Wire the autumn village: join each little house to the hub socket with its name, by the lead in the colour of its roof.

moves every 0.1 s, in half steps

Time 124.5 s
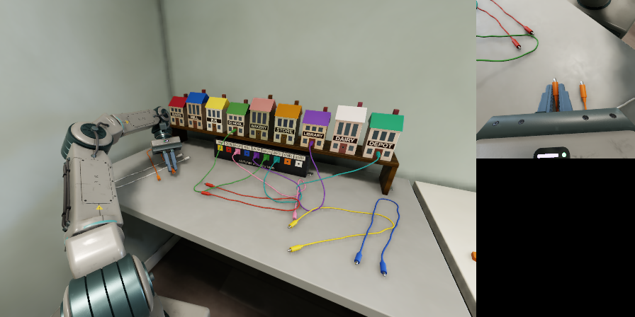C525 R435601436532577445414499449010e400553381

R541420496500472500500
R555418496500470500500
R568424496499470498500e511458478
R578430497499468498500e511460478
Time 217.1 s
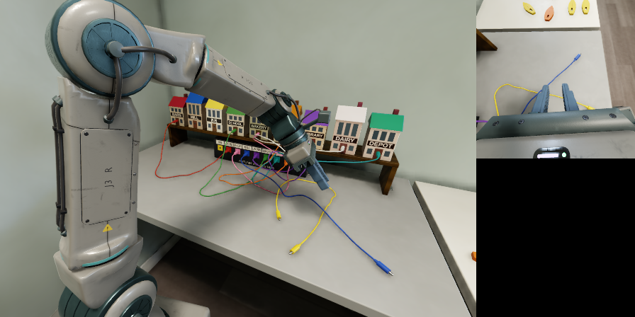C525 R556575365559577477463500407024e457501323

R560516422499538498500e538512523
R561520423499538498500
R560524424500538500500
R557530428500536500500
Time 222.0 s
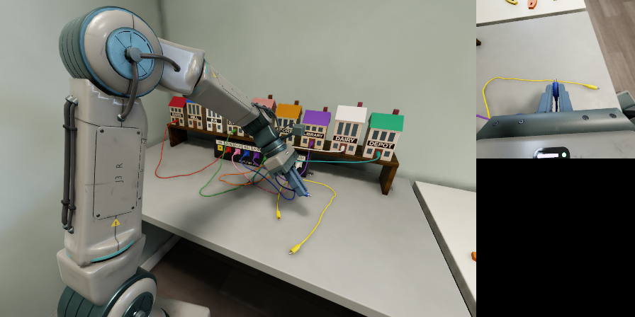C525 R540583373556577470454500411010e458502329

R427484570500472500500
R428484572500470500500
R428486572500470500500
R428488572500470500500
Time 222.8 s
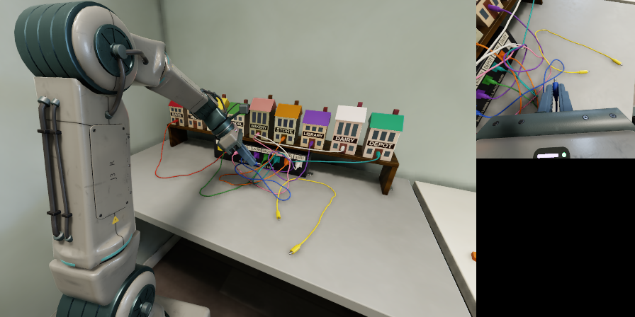C525 R509577405564577498497500400010e450501326

R429490574500470500500
R429490574500472500500
R428490572500470500500
R429490574501470502500
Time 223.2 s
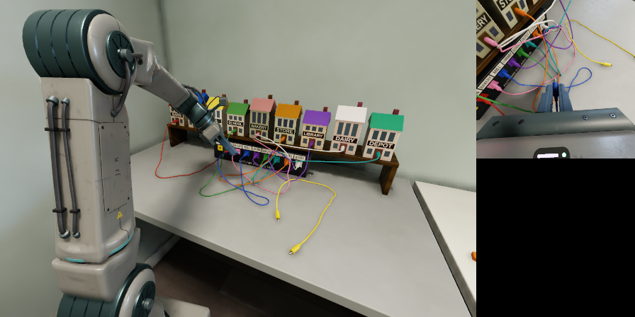C525 R493575421563577512519500402010e448501330

R429490574501470502500
R431492575500470500500
R431492575500470500500
R429492576500470500500
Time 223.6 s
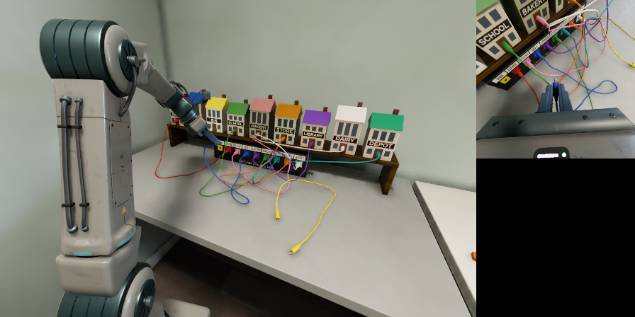C525 R477573437558577526541500409010e447503337

R431492575502470499500
R431494575503470500500
R432494577501470502500
R433494578500470500500
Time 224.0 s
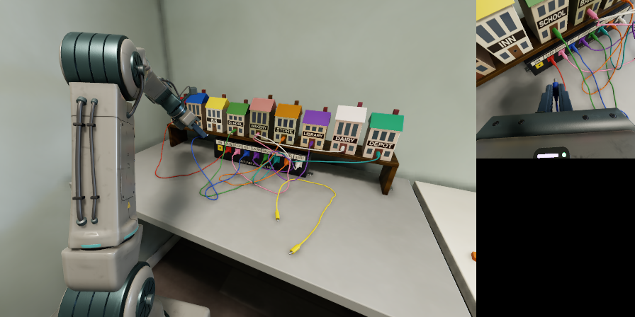C525 R462571454551577538560500420010e445506345

R433494578500470500500
R436496579500470500500
R438498582501470502500e501530553
R442498582503470500500e503532554
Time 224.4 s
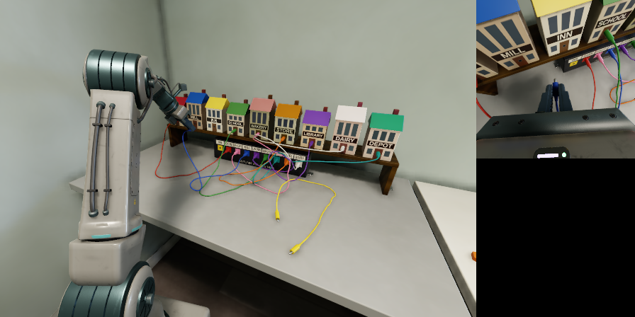C525 R448571472541577548576500435010e444512357

R455500575502470499500
R467502564500470500500
R484506547501472502500
R496504529503478500500
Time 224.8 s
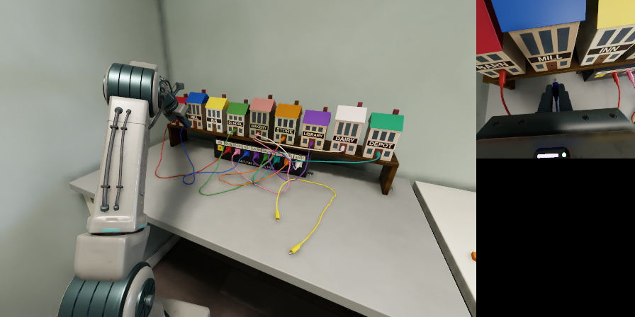C525 R442572484530577556588501453010e445518365

R502502513500488500500
R501502504500496500500
R500500500
hold
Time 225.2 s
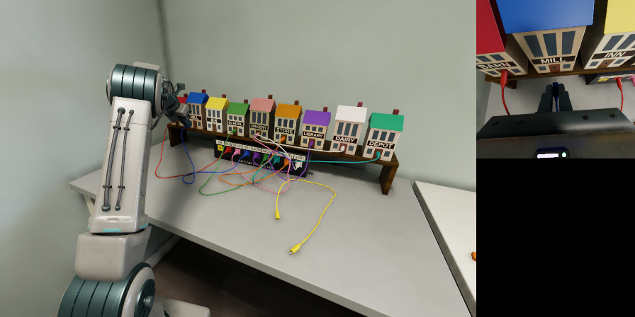C525 R442572485528577558590501456010e446518366

hold
hold
R506500513
R513500525
R514502524
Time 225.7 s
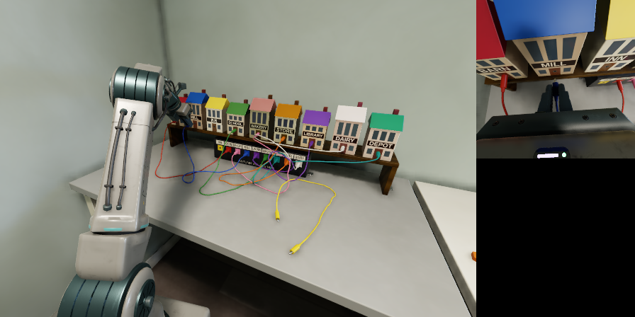C525 R443572488528577558590501456010e447520368

R510500518500498500500
R509498516
R510502518
R514502520502500499500
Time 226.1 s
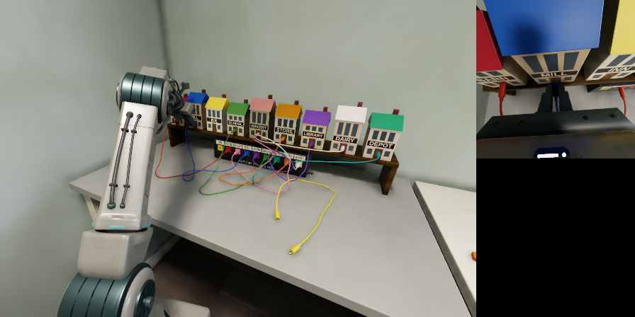C525 R445572491527577558590501457010e448523372

R516500523503500498500
R514500520
R513500515
hold
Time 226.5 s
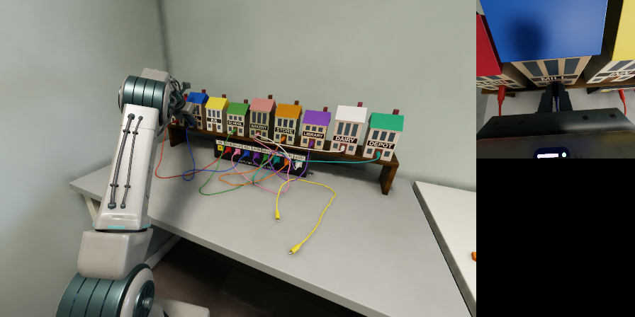C525 R446572493527577557590500457010e448525373

hold
R505500507503500500500
R499500498
R499500498
R500500497500502500500
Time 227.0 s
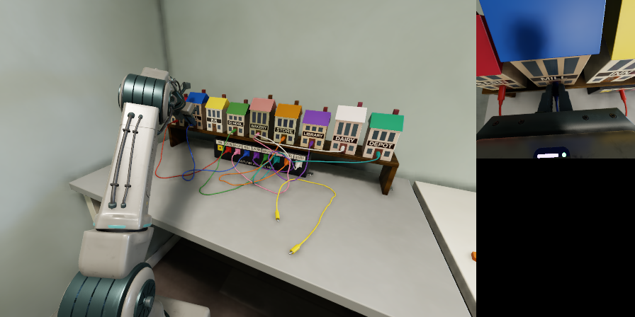C525 R446572493527577558590501457010e448523372

R502500499
R500500500
hold
R499500498500500500518
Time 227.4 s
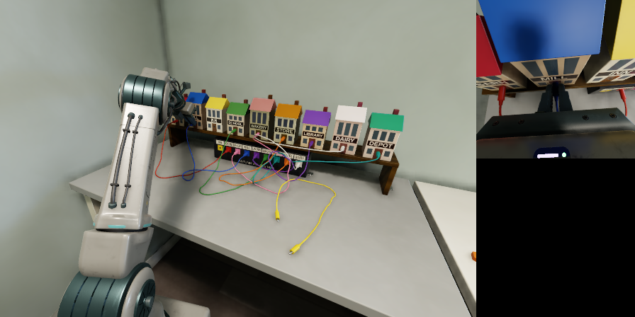C525 R446572493527577558590501456015e448524372

hold
hold
hold
R499498498
R498488490500504500500
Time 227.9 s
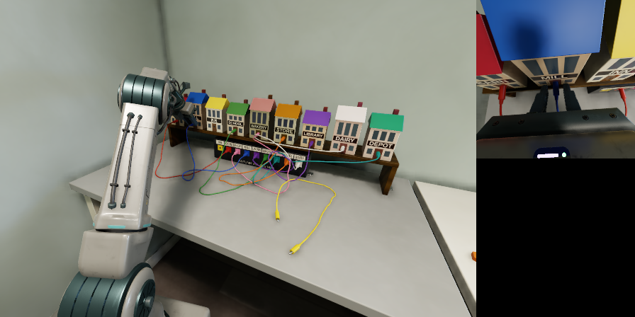C525 R446571492527577557590501456028e447524372

R498478477500510500500
R504470456500520500500
R511468439498530501500
R519470429498534501500
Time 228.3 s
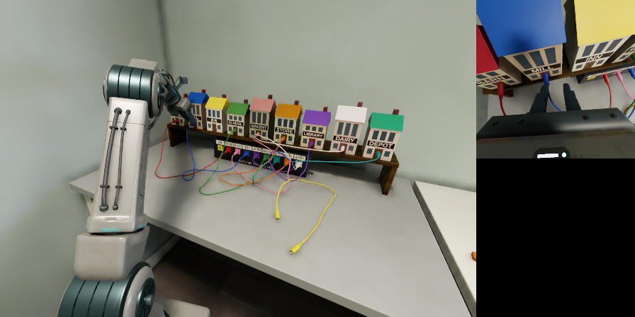C525 R447565482536578552581501441028e445519366

R527478427498536501503
R532484427497538500500
R537490428497538500500
R539496429498536501500
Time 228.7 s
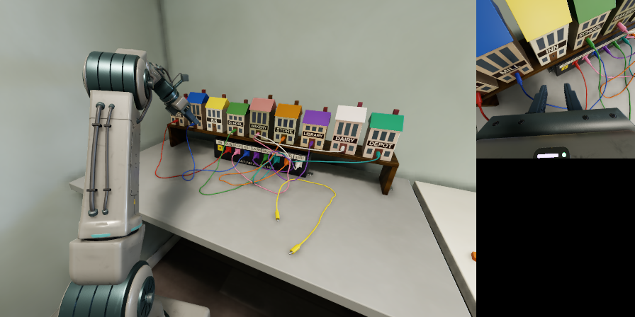C525 R454562466549578539562501422031e443513358

R541498430498538501500
R542500431498538501500
R542504431498536501500
R545508432498536501500
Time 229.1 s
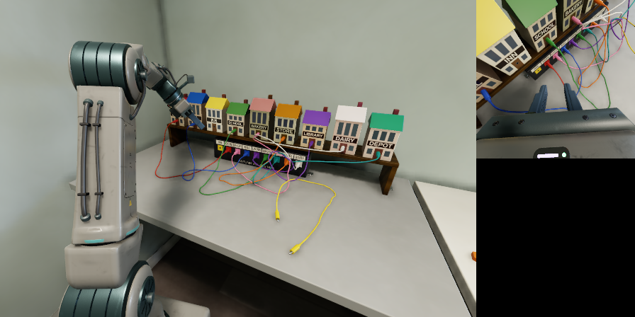C525 R463563451557579524538501408031e443509351

R545510435498538501500
R548512435498538501500
R548512435500536500500
R549512437500538500500
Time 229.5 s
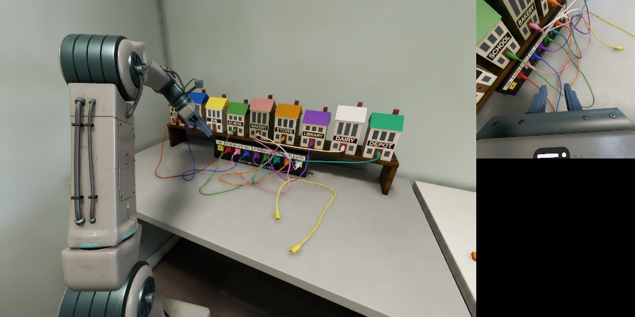C525 R474565437561579507511501401031e444507346

R549514437498538501500
R550518439500536503500
R550518439500536503500
R550518439500538500500
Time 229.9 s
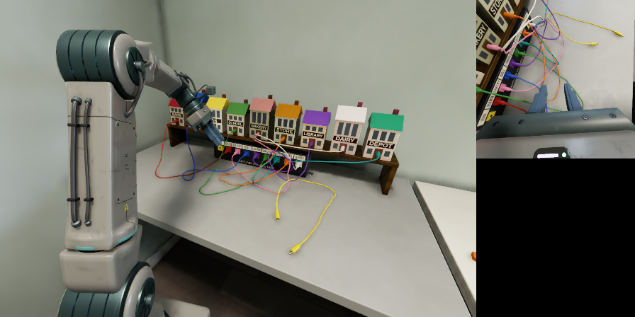C525 R485569423559580490483500401031e446505343

R551520440500538500500
R549522441498536501500
R550522443500536503500
R550524443501536502500e522500497
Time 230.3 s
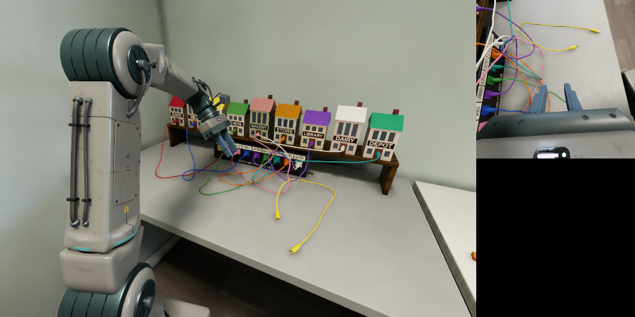C525 R496574410553581474456500410031e449505342

R552524442501538502500
R553526443500538500500
R552528445500536500500
R552530445501536502500
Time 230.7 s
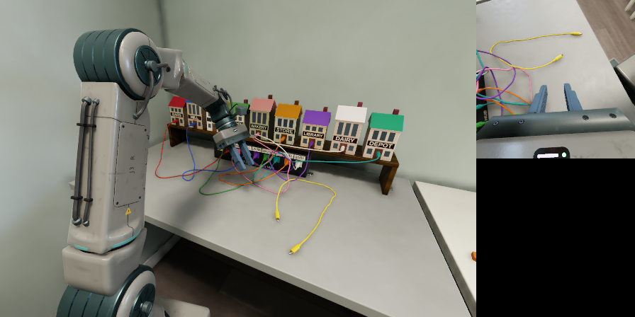C525 R507580398543581461433500426031e453505342

R553530446501536502500
R551532447500536500500
R551532447500536500500
R549534449501536502500
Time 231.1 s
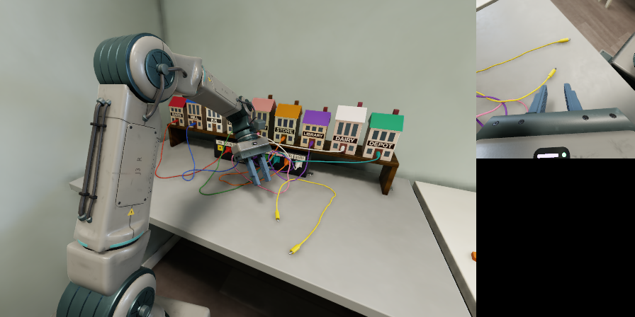C525 R518587386531582451415500447031e458507344

R549538451501536502500
R545542456502538499500
R540540463502536499500
R524534476501530502500
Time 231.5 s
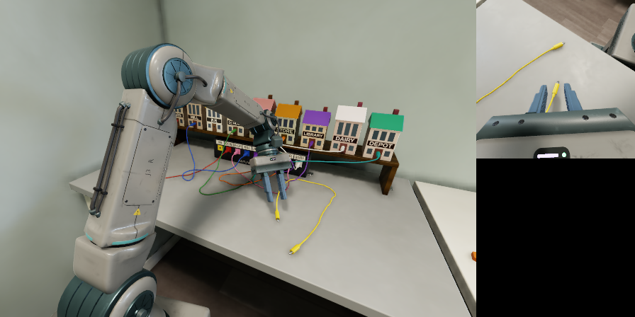C525 R527595378518582446405500469031e465510348

R514526488501522502500
R505514497500512500500
hold
hold
hold
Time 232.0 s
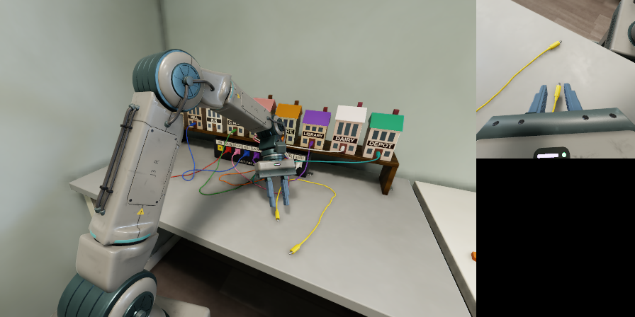C525 R528598377511582444402499480031e468512351

R500512500507498500500
R500524500514496502500
R499530498514496502500
R500532500509498503500
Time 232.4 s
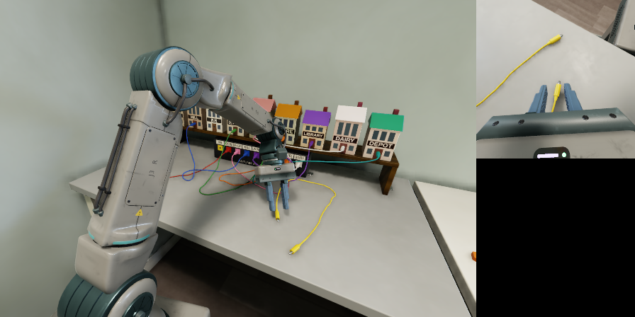C525 R528603376511586451403500478031e468511349

R498528501
R500522500
R500512500
hold
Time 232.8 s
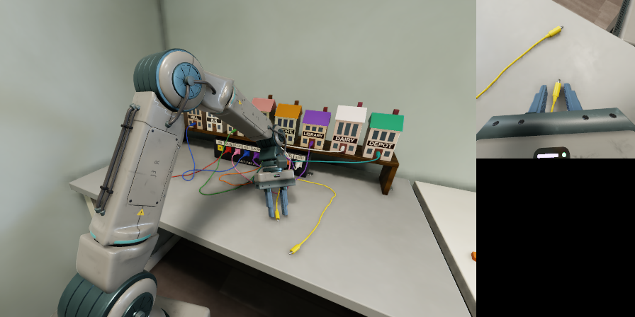C525 R528607377511587452403500477031e469512350

hold
R500500500502500499469
hold
hold
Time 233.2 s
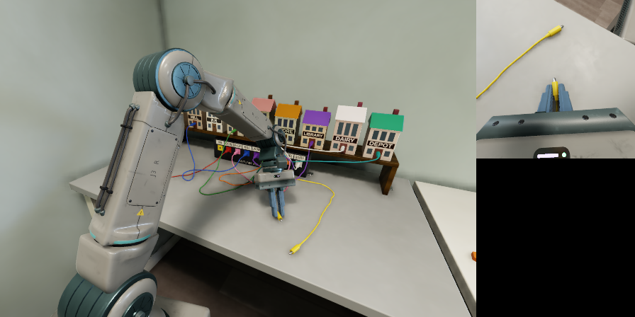C525 R528607377511588453403500477010e469512350

hold
hold
hold
R492486496498494501500
R480474492498488501500
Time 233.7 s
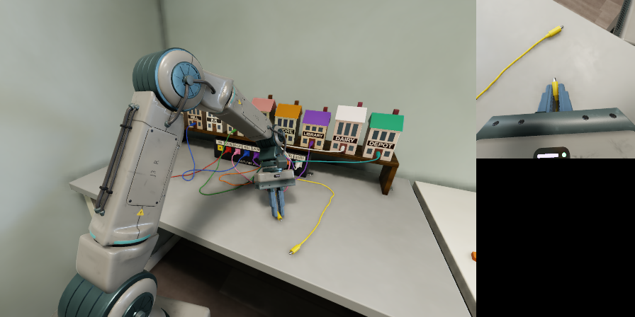C525 R528606376512587453403500476010e468511349

R463462492499480498500
R445458494499472498500
R427458497497466500500
R417462499497462500500
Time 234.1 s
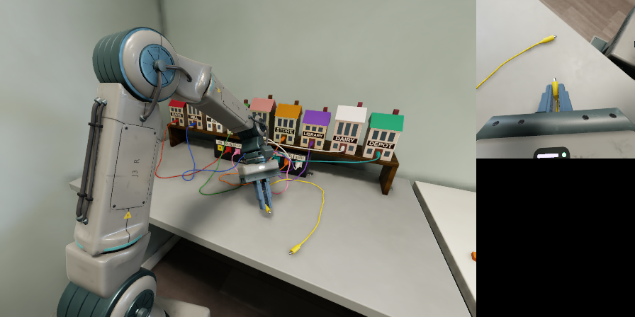C525 R516598375522587455410500457010e459505338

R412468503497462500500
R409472505497462500500
R407474506498462501500
R407476506500462500500
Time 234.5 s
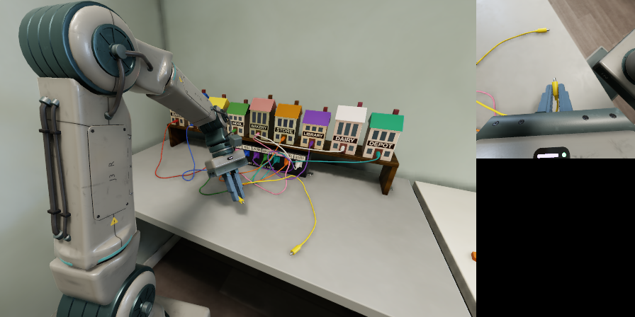C525 R497591376535586462426500433010e450500324

R408480508499462498500
R408482508497462500500
R408482508497462500500
R408482508499462498500
